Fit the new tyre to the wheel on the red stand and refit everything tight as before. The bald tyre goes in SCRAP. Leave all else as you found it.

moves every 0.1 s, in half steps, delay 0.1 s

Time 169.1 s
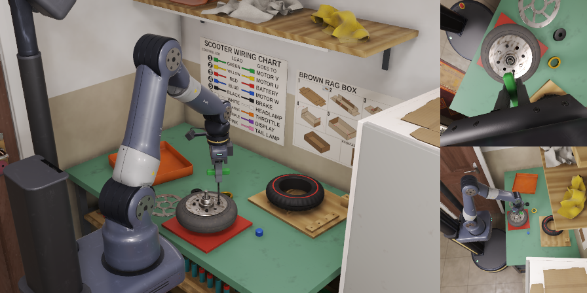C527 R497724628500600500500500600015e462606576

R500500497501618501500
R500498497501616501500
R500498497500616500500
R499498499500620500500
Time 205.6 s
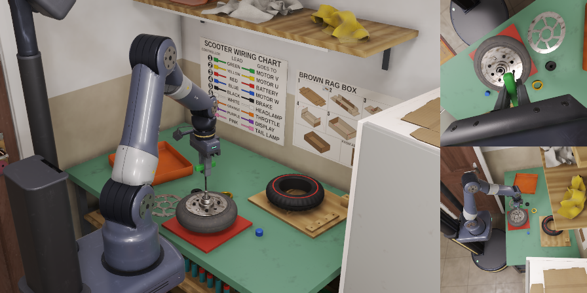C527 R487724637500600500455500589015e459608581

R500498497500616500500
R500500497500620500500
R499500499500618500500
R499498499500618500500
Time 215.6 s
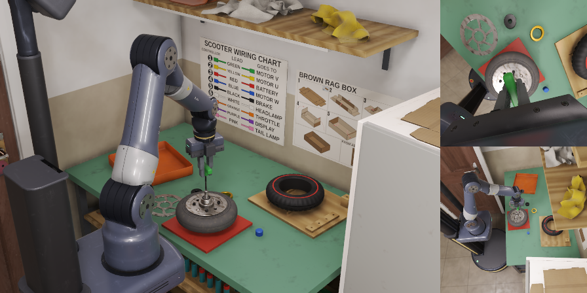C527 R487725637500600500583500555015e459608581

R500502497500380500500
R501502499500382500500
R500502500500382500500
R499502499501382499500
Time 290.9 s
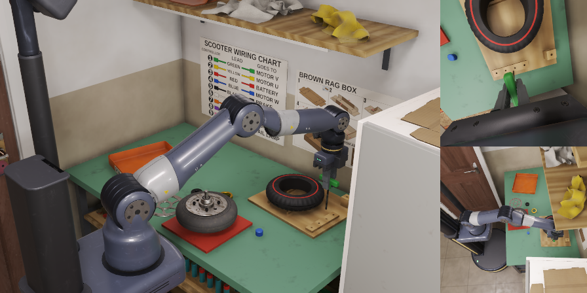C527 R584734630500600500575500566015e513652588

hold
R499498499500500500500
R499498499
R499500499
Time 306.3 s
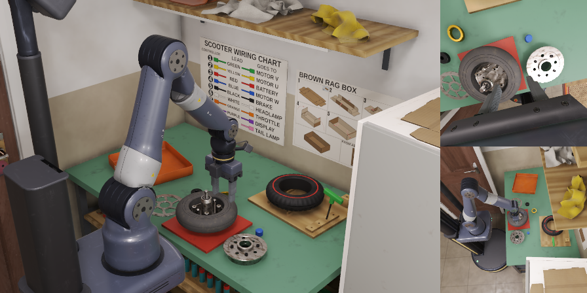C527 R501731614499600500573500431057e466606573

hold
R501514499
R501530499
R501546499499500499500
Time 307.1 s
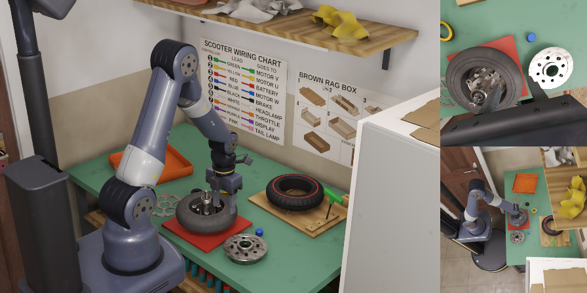C527 R501744614500600499573500432057e473612581

R501536499
R500522500
R500512500
hold
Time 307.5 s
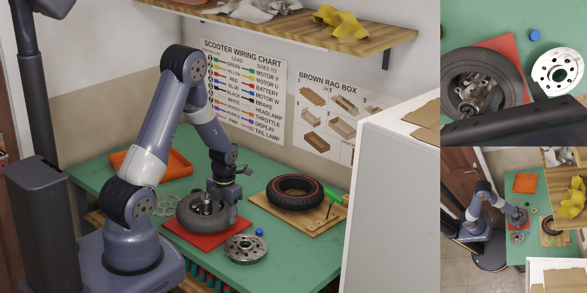C527 R501752614500600499573500432057e477616586

R500500497
hold
hold
R499500499500500500460
R499500499500500500460
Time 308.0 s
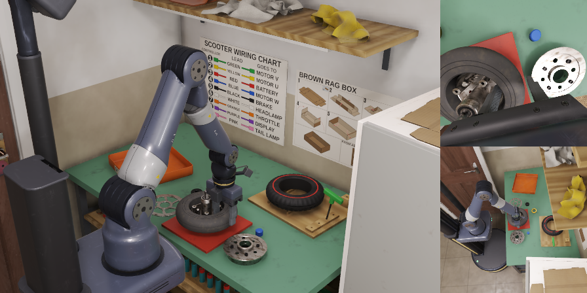C527 R501753614500600500573500432057e477617587

R499498499500500500460
R500498500501500499460
R500498500503500500490
R500498500501500501490
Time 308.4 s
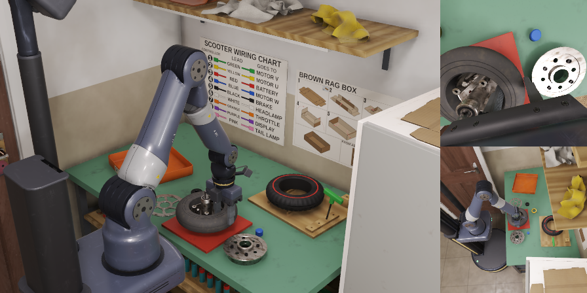C527 R501753614500600500573500432044e477617587

R501498499500500500490
hold
hold
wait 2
R499490499
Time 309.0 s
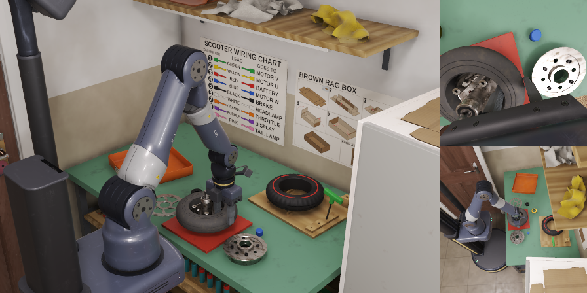C527 R501753614500600500573500432044e477617587

R499482499
R499472499
R499462499
R499444499
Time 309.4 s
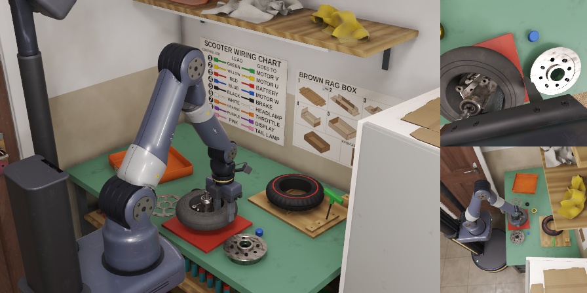C527 R501749614501600499573498432044e476615585

R499432499
R499414499
R499400499
R494406503
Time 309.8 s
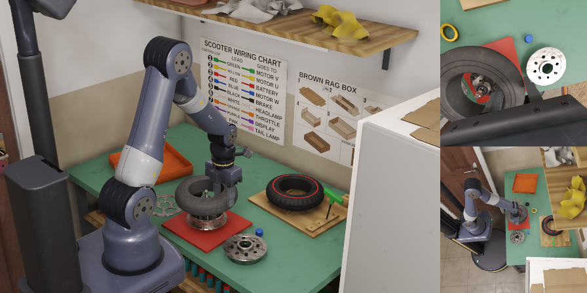C527 R501734614501600499573498432044e468608576

R491422511
R477450537
R463468565
R448488587
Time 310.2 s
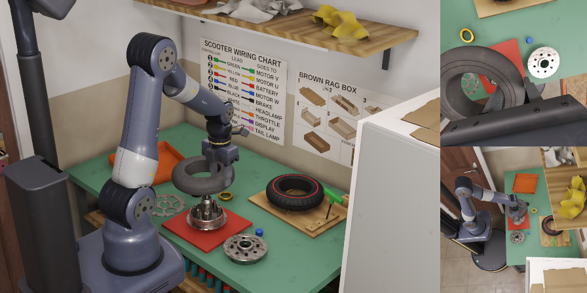C527 R498720619501600499573498432044e460604569

R441502597
R438510603
R438514603
R438518603
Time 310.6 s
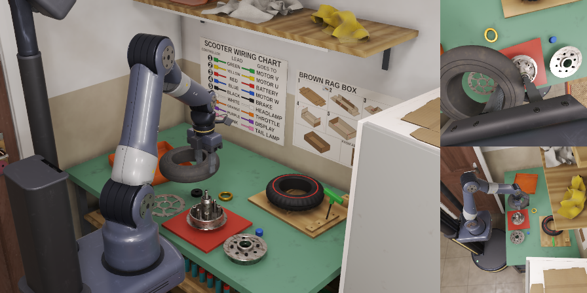C527 R485721641502600498573497431044e458607580

R438522603
R437524604
R438524603
R438524603
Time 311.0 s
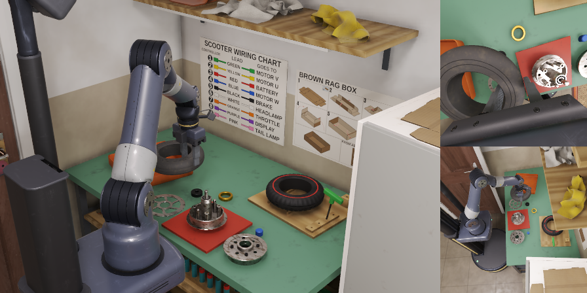C527 R472727663502600498573497431044e455615596

R439524601
R439524601
R439526601
R439526601
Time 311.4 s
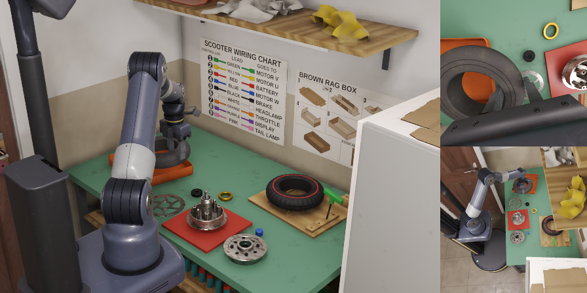C527 R458734685502600498573497432044e450628612

R441528600
R448528590507500504500
R455528574
R470526549
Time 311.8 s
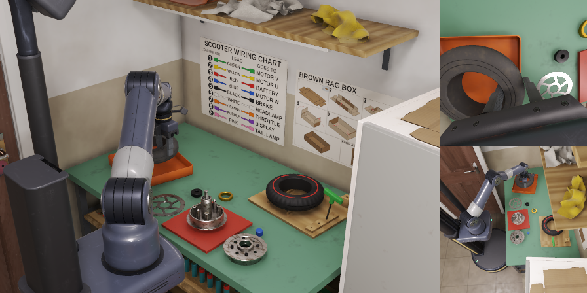C527 R446741705501600499573498431044e444646626

R487524524
R499512507
hold
R500494500
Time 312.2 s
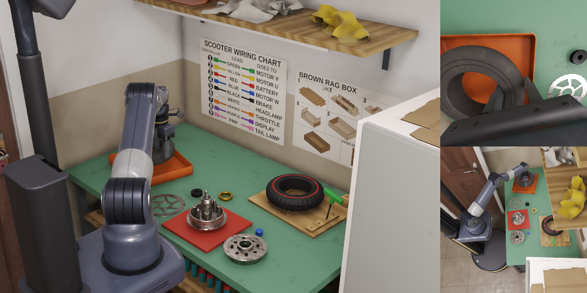C527 R443747710501600499573499431044e442656631

R500494500504500504500
hold
hold
R499492499
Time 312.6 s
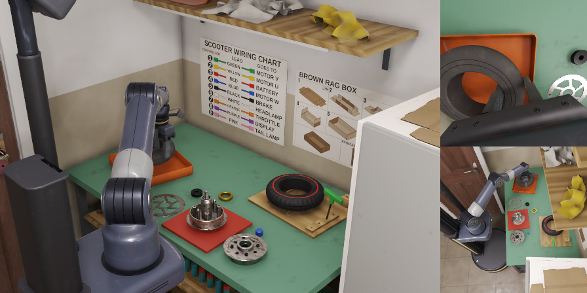C527 R443747710500600500573500431044e443656630

hold
R499492499
R499492499
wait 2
R500514500
R499534501
R499544501
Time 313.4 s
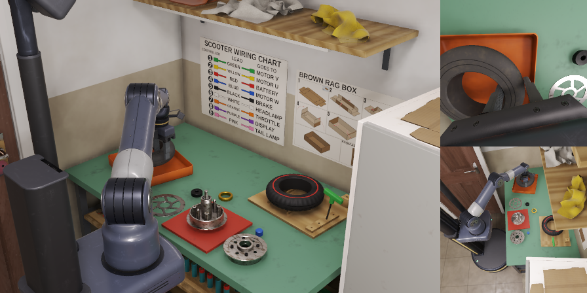C527 R443750710500600500573500431044e443657631

R497540503
R497528500
R499514499
R500502500
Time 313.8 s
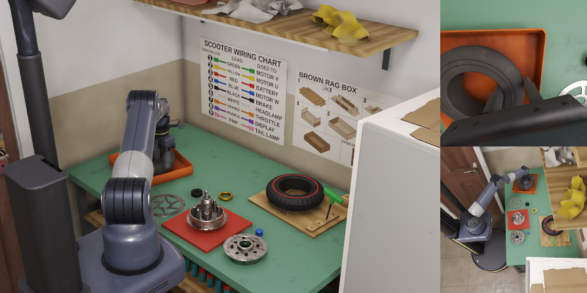C527 R443758710500600500573499431044e442663633

R500500500504500504500
R499498499
hold
hold
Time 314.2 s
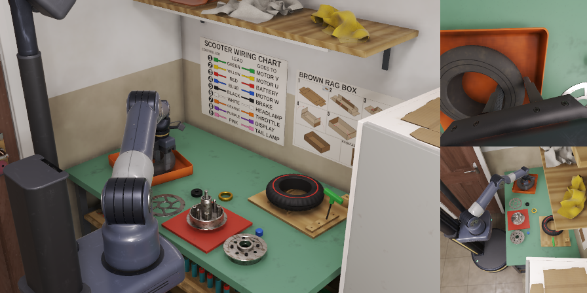C527 R443760711500600500573500431044e443664633

R499496499500500500513
hold
hold
hold
hold
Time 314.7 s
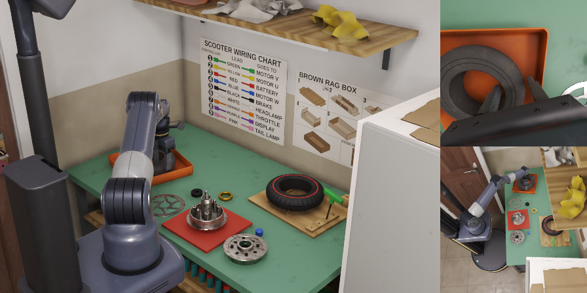C527 R443759711500600500573500431057e442664633

hold
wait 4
R501498496
hold
hold
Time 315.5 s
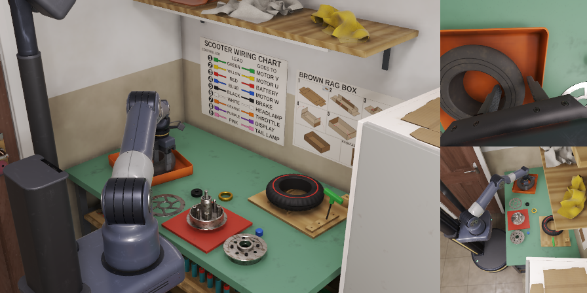C527 R443759711500600500573500431057e443664633

hold
R500478497
R503458497
R513442493
R528440486
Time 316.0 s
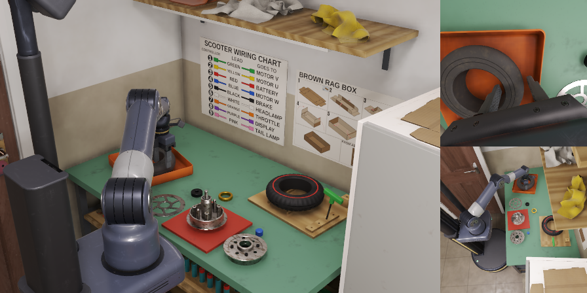C527 R443755711500600500573500431057e443661632

R558446477
R589456468
R608466462
R618474457
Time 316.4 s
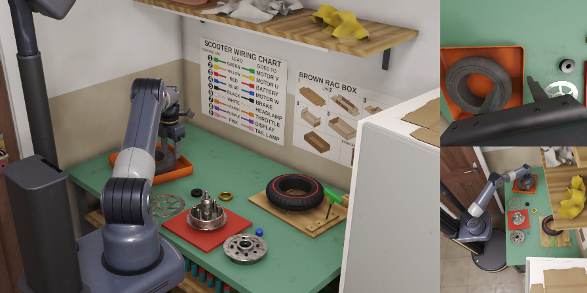C527 R455744706500600500573501431057e449651628

R618482457
R616484459
R618486457
R619490456
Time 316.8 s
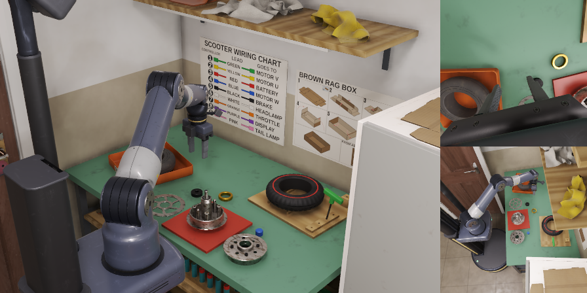C527 R481740698499600500573501431057e462645623

R618492457
R618492457
R616496459
R618496457
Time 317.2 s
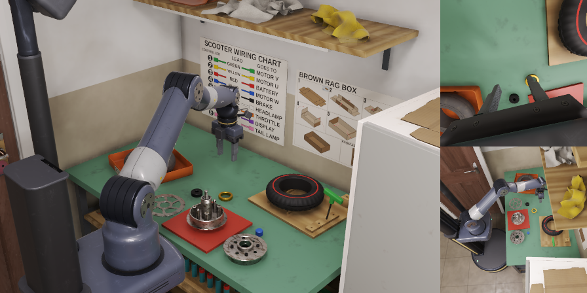C527 R507738689499600500573501431057e475645618

R618498457
R618500457
R607506460
R591508467
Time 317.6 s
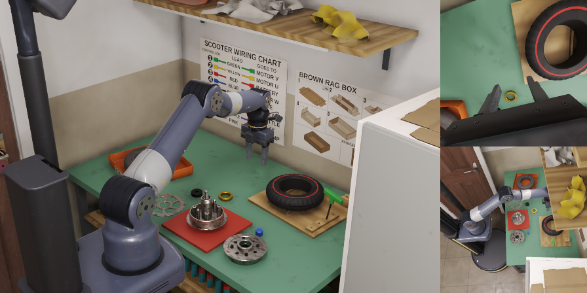C527 R532738681499600500573501431057e488651614

R561512477500498497500
R534514486
R511508494
R503502497
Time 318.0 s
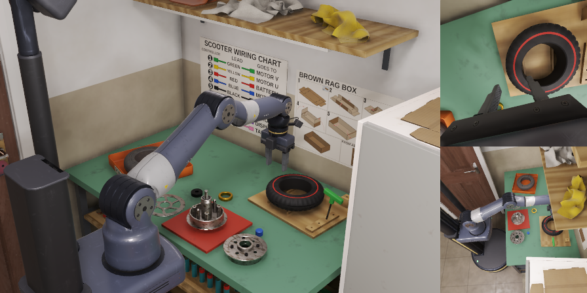C527 R547741676500600500573500432057e495658612

hold
hold
R501514499
R501530499
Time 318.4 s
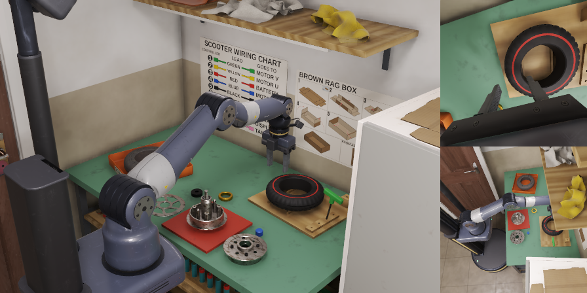C527 R547742676500600500573500432057e496658612

R501538499
R500536500
R499540499
R499544499
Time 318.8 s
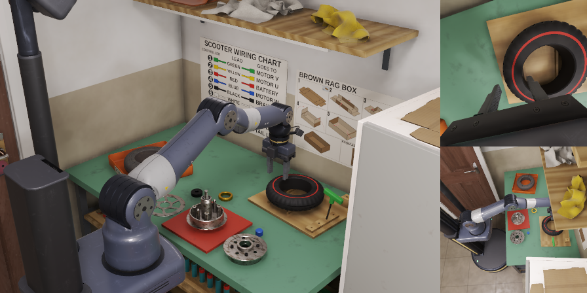C527 R547750676500600500573500432057e497663613

R500532497
R500516497
R501504499
hold
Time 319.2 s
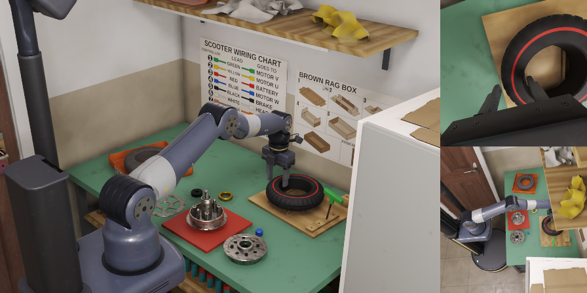C527 R547757676500600500573500432057e497666614

hold
hold
R499498499500502500460
R499498499500502500460
R499498499500500500460
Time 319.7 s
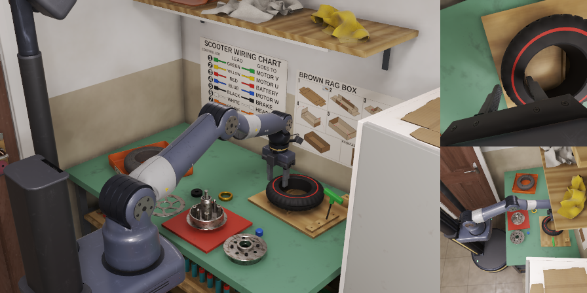C527 R548757676500600500573500431051e497667614

R500498497500500500460
R500498497500500500490
R500498497500500500490
R500498497500500500490
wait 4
R496480496
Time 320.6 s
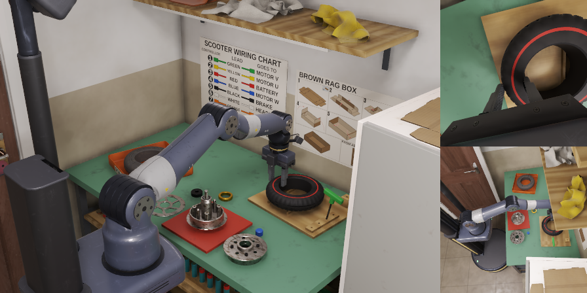C527 R548757676500600500573500431044e497667614

R490462493
R473438484
R449422474
R427420462
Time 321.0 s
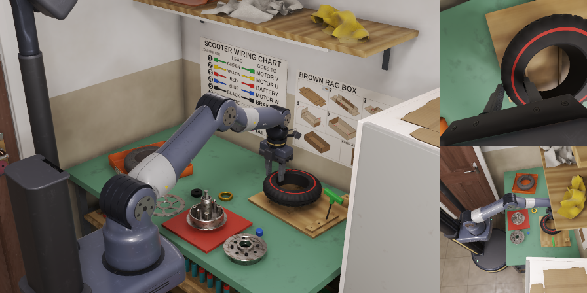C527 R543749674499600501573502431044e496659612

R413430457
R406442452
R406446452497498500500
R403446452
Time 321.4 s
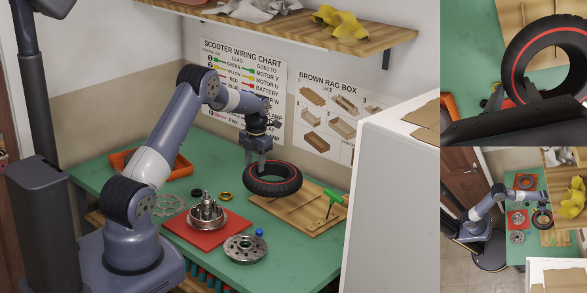C527 R524735665499600502573502431044e484635605

R402450451
R402452451
R400454449
R399458451
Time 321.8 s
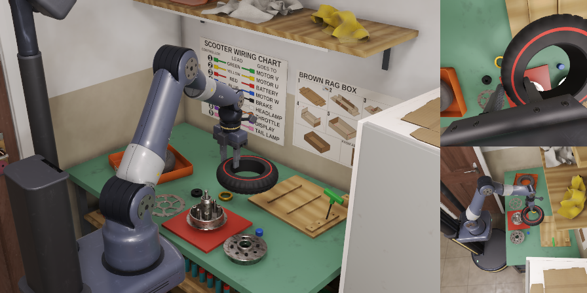C527 R503725655499600502573502432044e471619595

R399464451
R403474452
R410486454
R428506464
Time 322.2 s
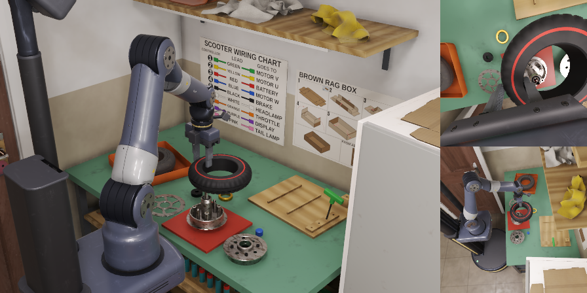C527 R479719644499600502573502432044e456607581

R454528475
R477552488
R493566496
R500568497
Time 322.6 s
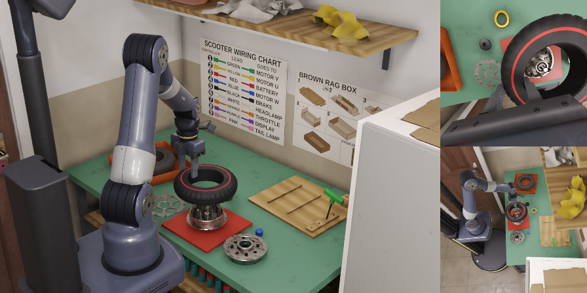C527 R473728641498600502573502432044e454607582

R501562499
R501548499
R501536496
R501516496
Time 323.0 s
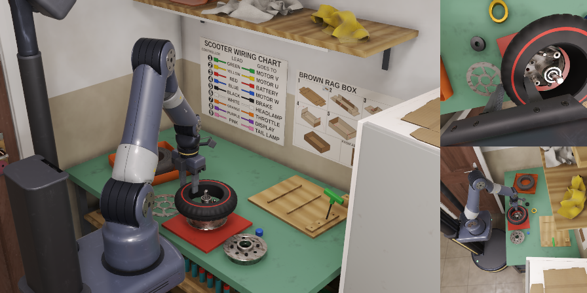C527 R473742641498600501573502432044e458613592

hold
hold
hold
R501500496496498496500
R501504496494498494500
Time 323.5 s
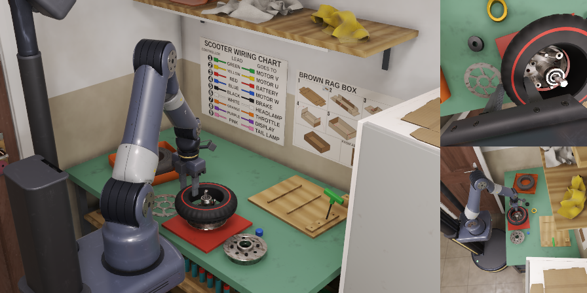C527 R473743641498600501573502432044e458614594

R501506496
R501506496
R501506496
R500504497
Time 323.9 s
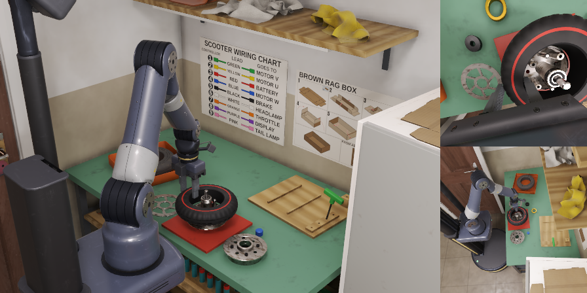C527 R473746640500600500574500433044e458616596

R500500497497500494500
R500498497
R500496497499500499500
hold
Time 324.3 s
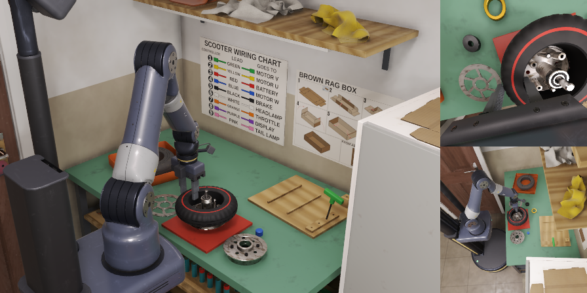C527 R473747640501600499574498433044e458616597

hold
R500504497
R501512496
R501516499
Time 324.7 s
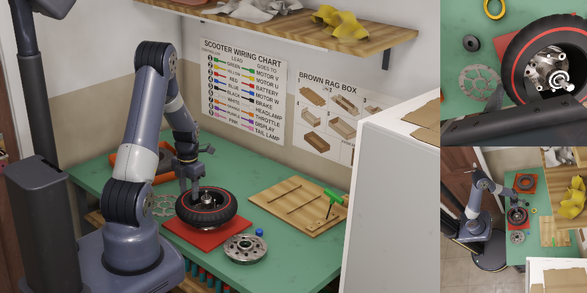C527 R473748640501600499574499432044e458617597

R501514499
R500510497
R500506497
R500502497
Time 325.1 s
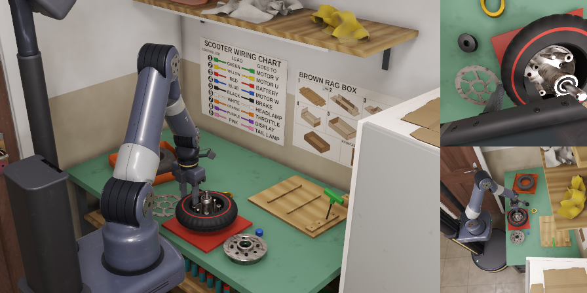C527 R473752640500600499574499432044e459619600

hold
hold
R500502497500500500513
R500500497
hold
